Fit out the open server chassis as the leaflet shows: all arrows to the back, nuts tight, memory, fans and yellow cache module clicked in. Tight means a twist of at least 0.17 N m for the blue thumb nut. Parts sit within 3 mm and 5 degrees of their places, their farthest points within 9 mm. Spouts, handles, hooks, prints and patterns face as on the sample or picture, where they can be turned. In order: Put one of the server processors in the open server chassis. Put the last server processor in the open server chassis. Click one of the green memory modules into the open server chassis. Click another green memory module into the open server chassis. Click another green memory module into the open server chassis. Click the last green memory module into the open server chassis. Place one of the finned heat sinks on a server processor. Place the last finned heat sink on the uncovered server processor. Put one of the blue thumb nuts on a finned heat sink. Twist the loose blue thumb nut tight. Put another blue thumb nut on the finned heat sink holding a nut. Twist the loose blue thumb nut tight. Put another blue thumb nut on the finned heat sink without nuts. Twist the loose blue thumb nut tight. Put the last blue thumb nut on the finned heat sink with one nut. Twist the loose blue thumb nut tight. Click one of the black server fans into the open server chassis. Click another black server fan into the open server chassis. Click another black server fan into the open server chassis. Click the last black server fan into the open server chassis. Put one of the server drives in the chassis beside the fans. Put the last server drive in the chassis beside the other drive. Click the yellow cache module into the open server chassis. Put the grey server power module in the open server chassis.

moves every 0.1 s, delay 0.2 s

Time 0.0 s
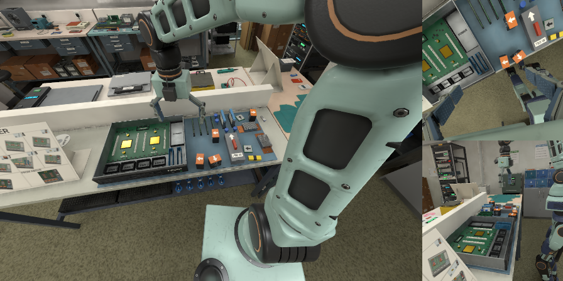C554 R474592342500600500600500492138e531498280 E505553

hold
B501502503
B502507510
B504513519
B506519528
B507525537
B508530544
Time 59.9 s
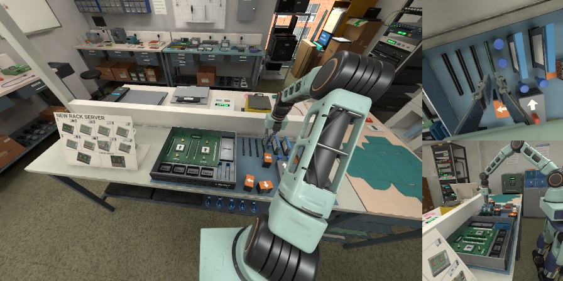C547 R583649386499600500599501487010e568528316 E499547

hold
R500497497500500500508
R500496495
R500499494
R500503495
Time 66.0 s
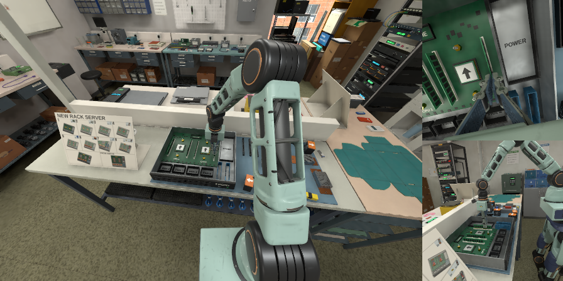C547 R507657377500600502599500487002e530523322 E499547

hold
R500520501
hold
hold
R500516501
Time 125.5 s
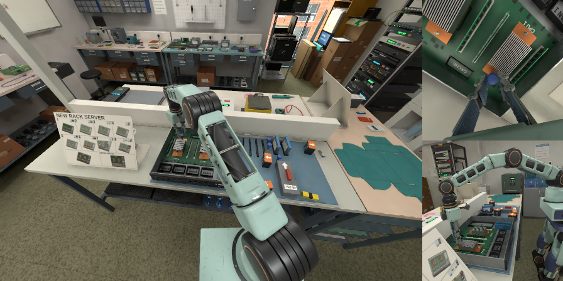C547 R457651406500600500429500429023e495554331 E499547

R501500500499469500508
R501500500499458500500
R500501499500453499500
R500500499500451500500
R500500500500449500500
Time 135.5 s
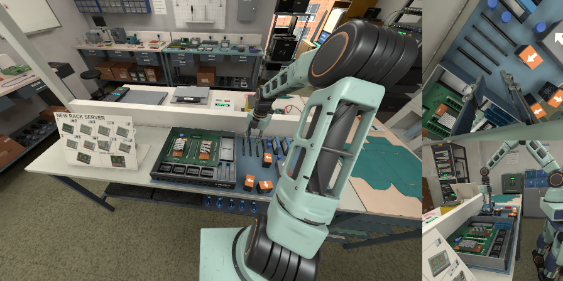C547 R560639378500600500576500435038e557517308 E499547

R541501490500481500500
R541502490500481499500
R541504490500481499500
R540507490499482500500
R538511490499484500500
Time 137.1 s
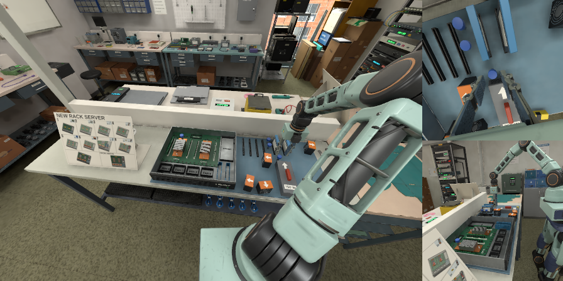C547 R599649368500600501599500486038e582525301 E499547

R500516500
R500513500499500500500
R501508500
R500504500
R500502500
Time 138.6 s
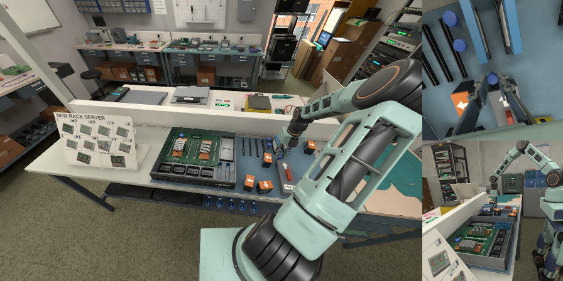C547 R599656368500600500599500486023e584528304 E499547

R495475500500498501500
R490467500500496501500
R482466501500493500500
R475469501500490500500
R469475501499487500500
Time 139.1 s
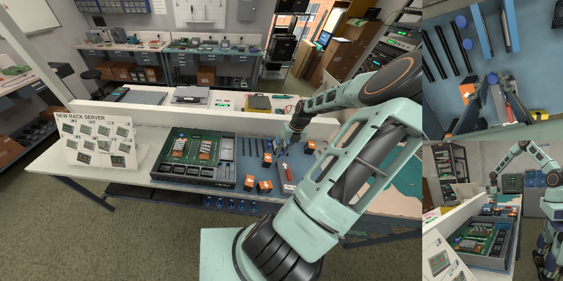C547 R597647368499600500599501490023e581523300 E499547

R465481501499484500500
R461487502500482500500e489491495
R459491502500481501500
R458495501500481501500
R458498502500481501500
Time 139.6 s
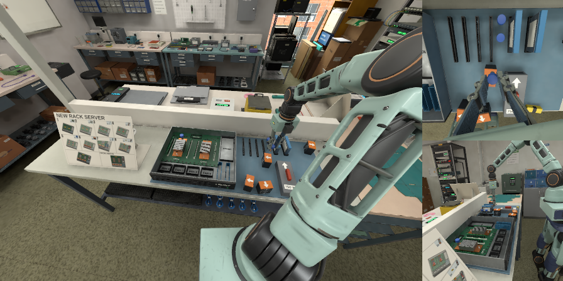C547 R580634369500600500599500516023e573515296 E499547

R458499502500481500500
R459500502500482500500
R458500502500481501500
R458500502500481501500
R458501501500481500500e494503509
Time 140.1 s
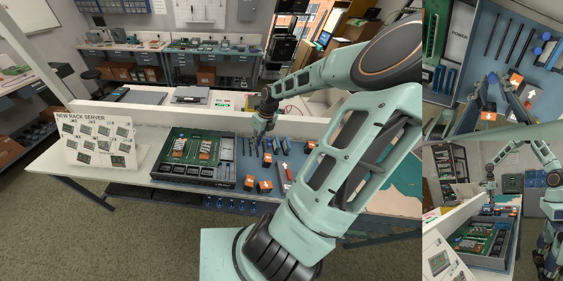C547 R557633370500600500587500550023e566513298 E499547

R458501501500481500500e494504510
R459500502500481501500
R459499502500481501500
R459500501500482500500
R458500501500481500500
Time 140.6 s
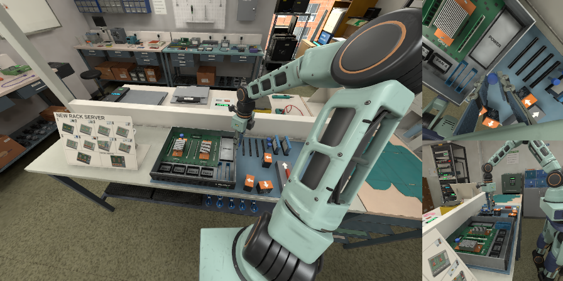C547 R535633371500600500563500577023e562515303 E499547

R457500502500481501500
R458500502500481501500
R459500502500481500500
R458500502500481500500e488510517
R458500501500481500500e487512518
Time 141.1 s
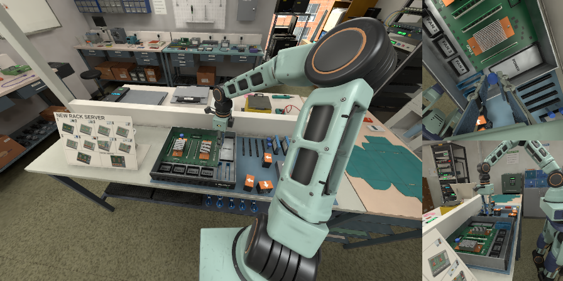C547 R512633372499600500532500595023e555518310 E499547

R459500501501482501500
R458500501501481501500
R458500502500481500500
R458501502500481500500
R458502502500481501500
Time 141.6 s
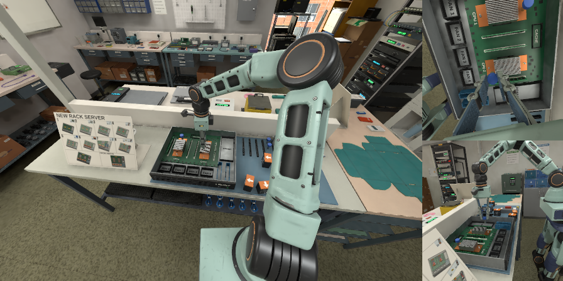C547 R489632373499600500497500600023e547524320 E499547

R459503501501481501500
R459505501501482500500e477519516
R460509502500483500500
R462513502500484500500
R469517501501490501500
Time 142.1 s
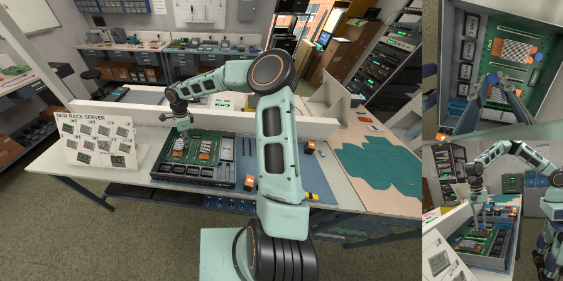C547 R467634374500600500462500593023e535533329 E499547

R478519501501496501500
R489516501
R496511501
R499505500
hold
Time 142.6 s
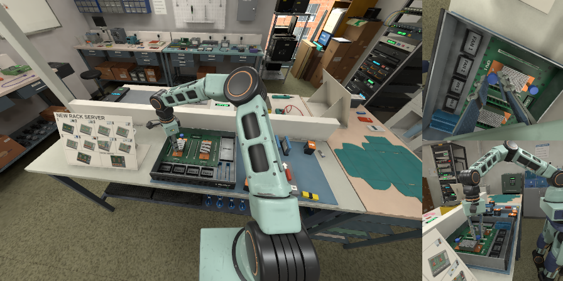C547 R453642375500600500448500585023e524542334 E499547

hold
hold
R500503500
R500507500
R500510500
R501510500
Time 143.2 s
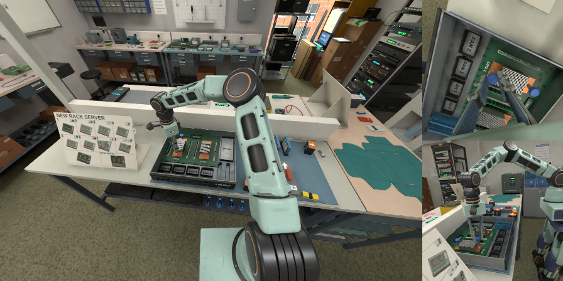C547 R452644375499600500448500585023e524543335 E499547

R501509500
R500507500
R500504500
hold
hold
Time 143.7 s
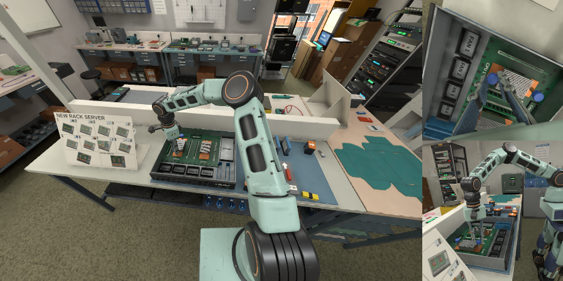C547 R452649375499600500448499585023e523545336 E499547

R500501500499516499500
R500501500499532499500
R500501500499544499500e492494495
R500501500499550499500
R500501500499552499500
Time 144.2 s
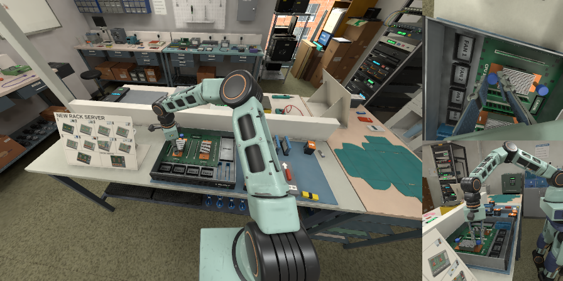C547 R452649375499600500469500595023e521543335 E499547

R500501500499552500500
R500501499500553500500e490493493
R500501500499552500500
R500501500499553500500
R500501500500553500500
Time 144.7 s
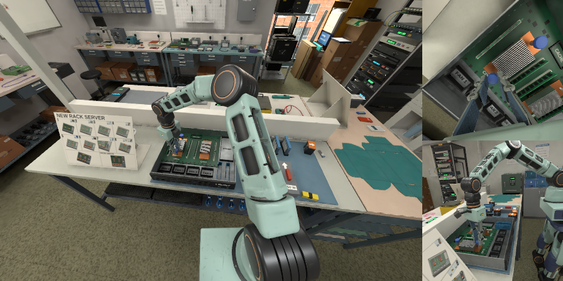C547 R452649375500600500560500580023e516539331 E499547

R500501500500552500500
R500501500500552500500
R500501500500553500500
R500501500500553500500e490495492
R500501500500553500500
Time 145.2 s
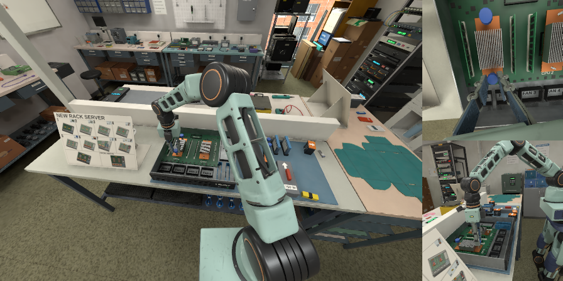C547 R452649375500600499600500494023e509535326 E499547

R500501500500552500500
R500501500500552500500
R500501500500553499500
R500501500500553499500
R500501500501551499500e489498492
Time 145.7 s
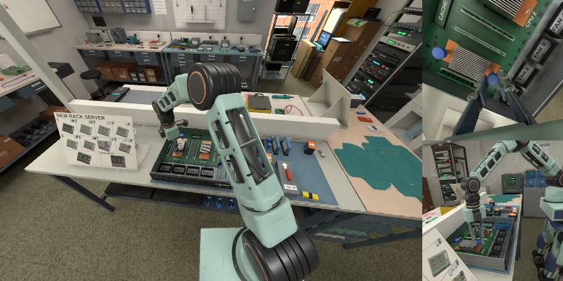C547 R452650375499600499549499413023e502532321 E499547

R500501500500544499500
R500501500500533499500
R500501500500519499500
hold
hold
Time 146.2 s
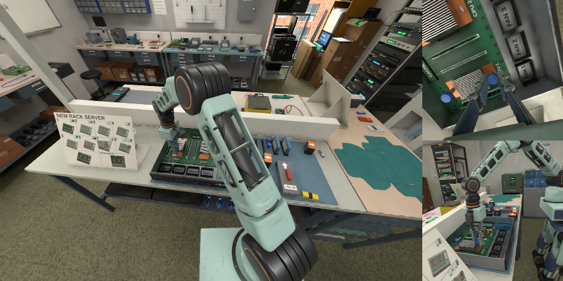C547 R452650375499600499467499406023e497531317 E499547

R500501500500483499510
R500501500500466500508
R500501500500454500500
R500500500500448500500
R500499500500446500500
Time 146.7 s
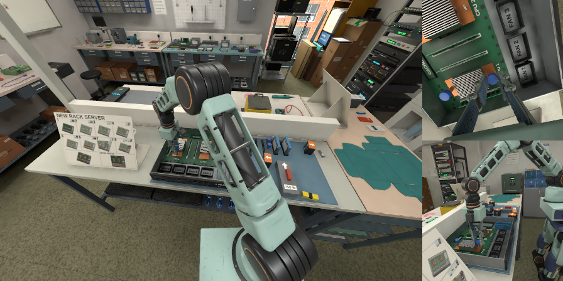C547 R452650374499600499484499401029e498532318 E499547

R500500500500445500500
R500500500500445500500e515504511
R500500500500445500500
R501500500500446500500
R500500500500446500500
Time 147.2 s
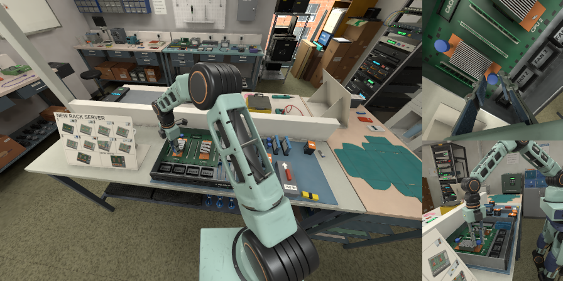C547 R452650374500600499575500434031e505533323 E499547

R500500500499445500500e515508511
R500501500499445500500
R500501500500446500500
R500500499500445500500
R500500500500446500500e514510510
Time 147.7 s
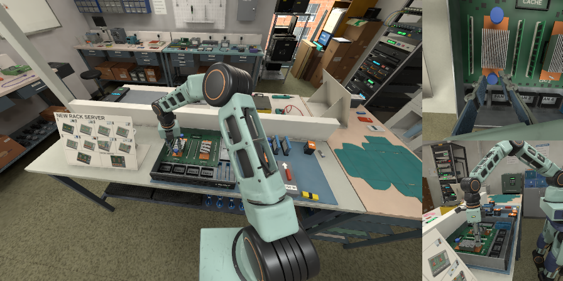C547 R452650375500600499595500530031e512536328 E499547

R500500501499445500500
R500500500499445500500
R500500500500446500500
R500501500500445500500
R500500500500445500500e512512509
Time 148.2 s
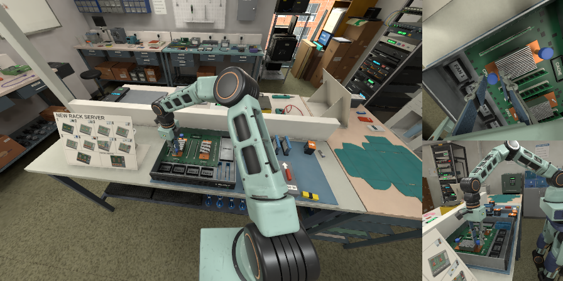C547 R452649375500600499524501597031e518541333 E499547

R500500500500445500500
R501500500499447500500
R500501500499455500500
R500501500500464500500
R499500500500480500500
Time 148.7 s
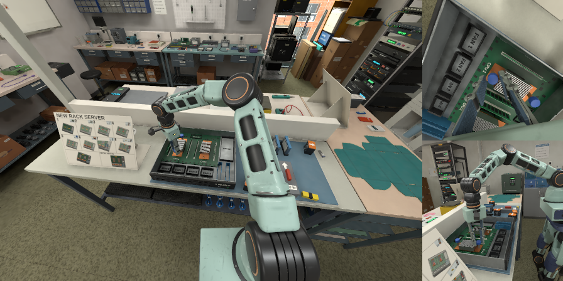C547 R452649375500600500430500571031e524547337 E499547

hold
R500500500
R500500500500500500481
hold
hold
